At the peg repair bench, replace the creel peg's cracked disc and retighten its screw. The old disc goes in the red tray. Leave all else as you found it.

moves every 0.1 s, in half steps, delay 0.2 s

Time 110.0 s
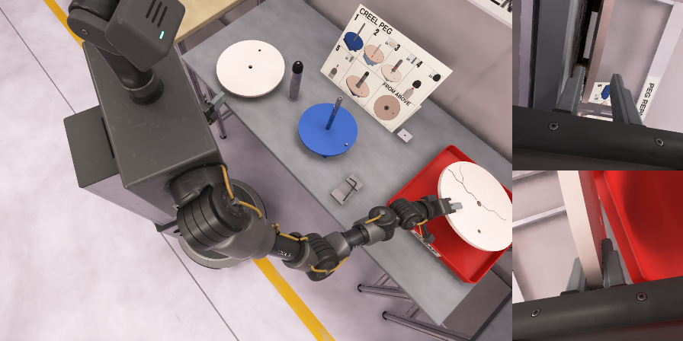C570 R656734303594530517470595497012e534708263 L457762434562500579500400500031e373717390

hold
R497498503498500493500
R497504501
R497516501
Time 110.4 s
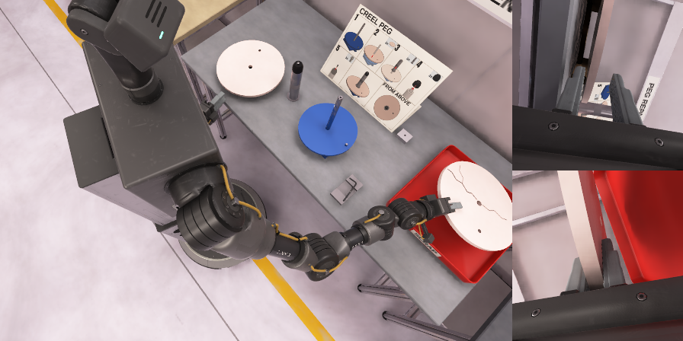C570 R656734304594530516471596496012e534708263 L457762434562500579500400500031e373717390

R497532501
R497542503
R497540503
R497528503
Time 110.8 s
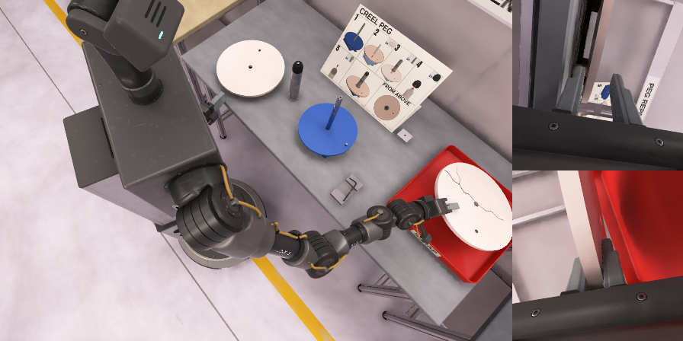C570 R656740304594529516471596495012e534708267 L457762434562500579500400500031e373717390

R496520501
R496514501
R496506499
R498500499501500498518
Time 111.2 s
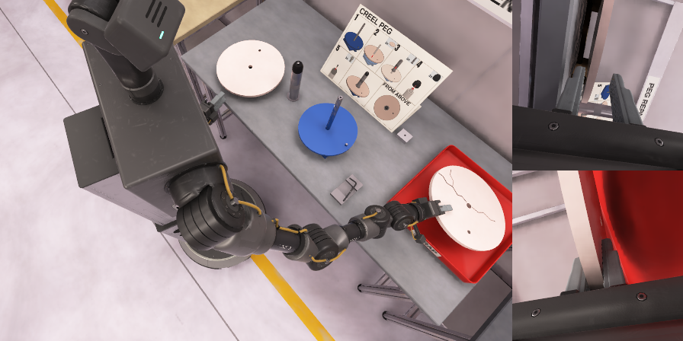C570 R656748304594530516471595495012e534708271 L457762434562500579500400500031e373717390

hold
R498494499
hold
R498502499499500502504
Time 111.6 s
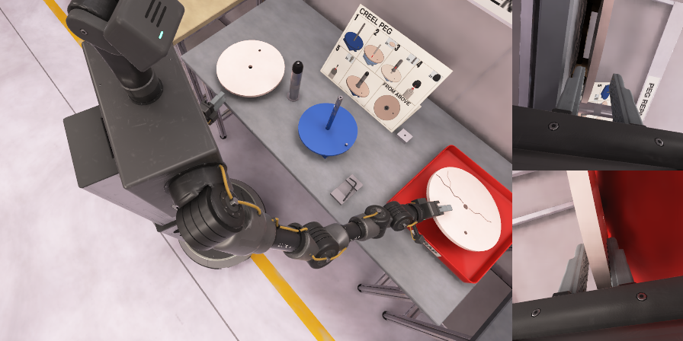C570 R656749304594530516471595495031e535708271 L457762434562500579500400500031e373717390

R500502500497500510500
R502504501496500518509
R504506501496500526500
R502510501495500530509
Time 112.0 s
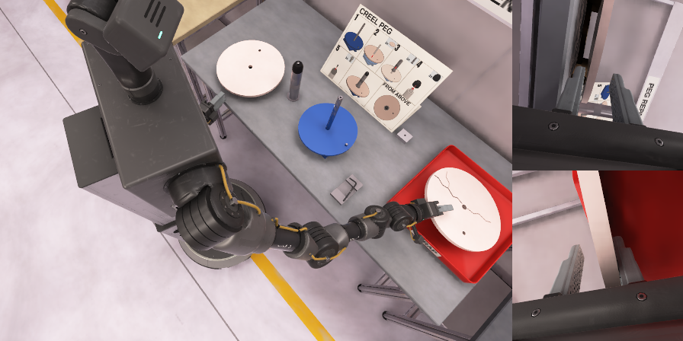C570 R656749304593533516467594494043e536707271 L457762434562500579500400500031e373717390

R502512501494500532500
R499516502494500532509
R500516500494500532500
R497518501496500532509
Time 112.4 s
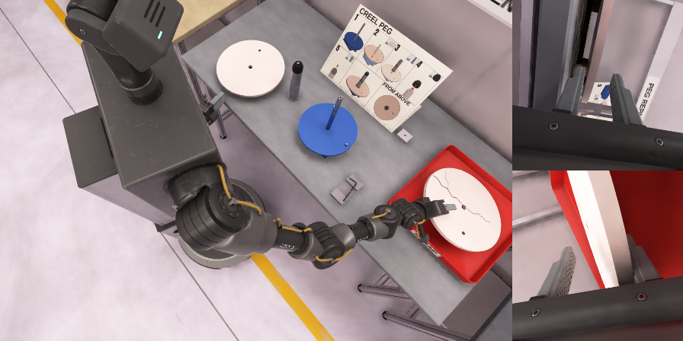C570 R657752304584552514449585491063e540703271 L457762434562500579500400500031e373717390

R496518501496500532500
R494520500493500534510
R492520498493500534500
R492518499495500528504
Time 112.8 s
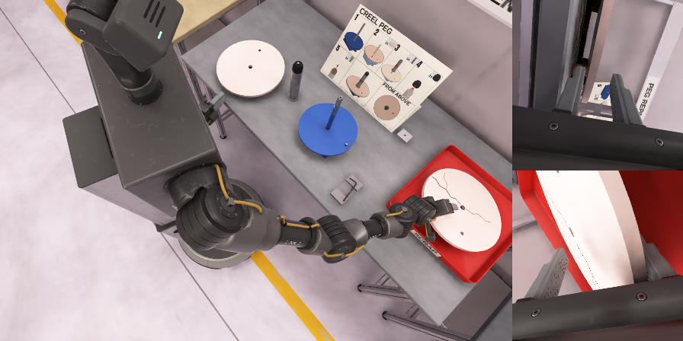C570 R657757304571570512431572488082e548695276 L457762434562500579500400500031e373717390

R489514501497500522500
R485508499497500516500
R482502496499500510500
R477502494e488522471
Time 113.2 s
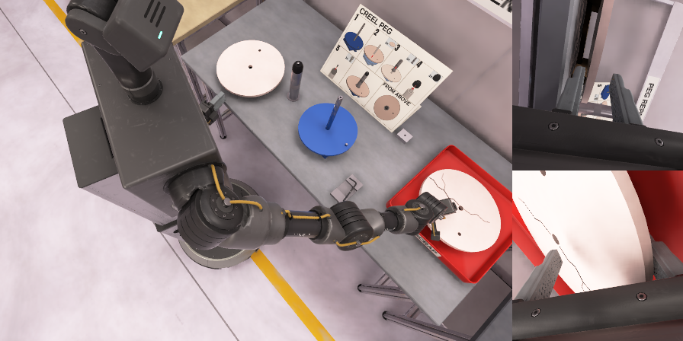C570 R655761304557582510420558486091e554686282 L457762434562500579500400500031e373717390

R477500494499500504500e483526467
R478500495e485522474
R482498498499500504500e488516484
R486496498499500504500e493508489
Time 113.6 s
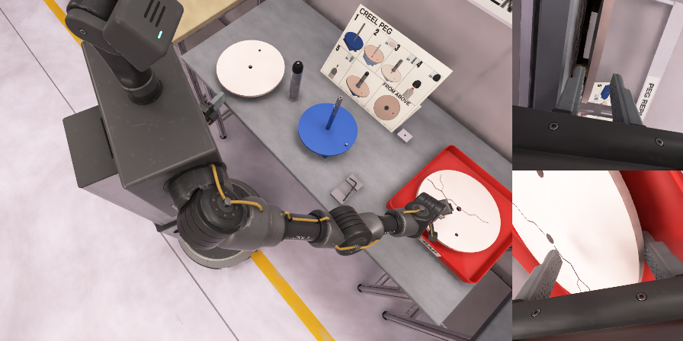C570 R651761303554584509418555486091e551691276 L457762434562500579500400500031e373717390

Re497504495
R498496499
hold
hold
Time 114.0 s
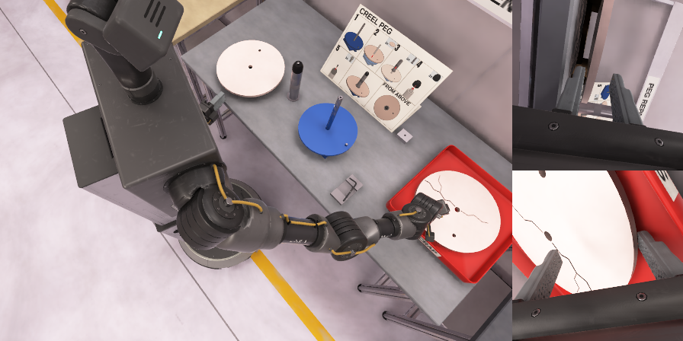C570 R649761303553584509417554486090e550692275 L457762434562500579500400500031e373717390

hold
hold
R499504502
R499504502
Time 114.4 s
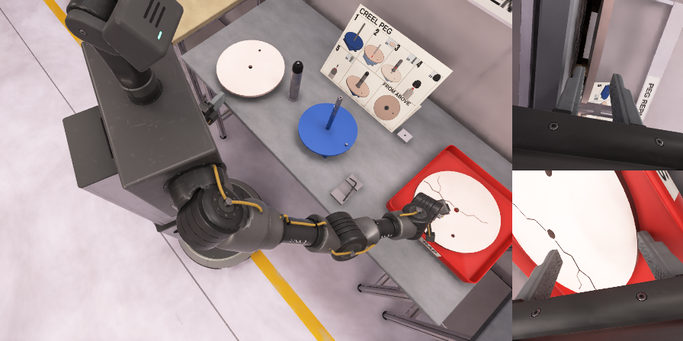C570 R648761303553585509417553486090e550692275 L457762434562500579500400500031e373717390

hold
R502500501
hold
hold
